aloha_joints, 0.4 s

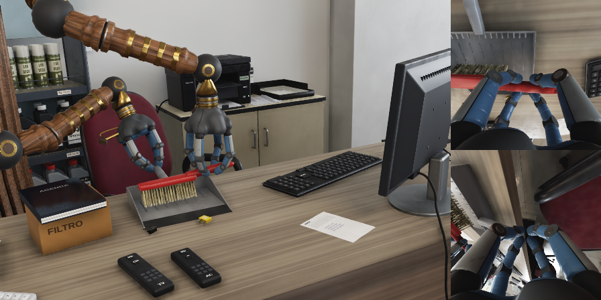R joints -5 16 -64 104 -14 -105 -23, 479 166 54, 47 -9 -88, 5 100 -7, 14, tips 0 -17 179, 16 0 179, 0 17 179, -17 -1 179. L joints -54 81 110 80 -83 -70 -122, 725 53 97, -2 -2 -100, 5 100 -3, 29, tips 0 24 176, 24 1 177, -1 -24 177, -24 -1 176. Torso joints 394. Camera 1227 -1136 523, -34 90 -28, 94 34 -5
[-0.935, 1.411, 1.925, 1.394, -1.453, -1.224, -2.131, 0.15, 0.000, 0.024, 0.176, 0.024, 0.001, 0.177, -0.001, -0.024, 0.177, -0.024, -0.001, 0.176, -0.090, 0.282, -1.115, 1.809, -0.252, -1.827, -0.410, 0.07, 0.000, -0.017, 0.179, 0.016, 0.000, 0.179, 0.000, 0.017, 0.179, -0.017, -0.001, 0.179, 0.394]

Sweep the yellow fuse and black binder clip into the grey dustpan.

[-0.916, 1.424, 1.916, 1.215, -1.436, -1.193, -2.148, 0.07, -0.002, 0.010, 0.168, 0.002, -0.012, 0.164, 0.011, -0.002, 0.164, -0.006, 0.012, 0.166, -0.090, 0.282, -1.115, 1.810, -0.252, -1.828, -0.410, 0.07, 0.000, -0.017, 0.179, 0.016, 0.000, 0.179, 0.000, 0.017, 0.179, -0.017, -0.001, 0.178, 0.394]
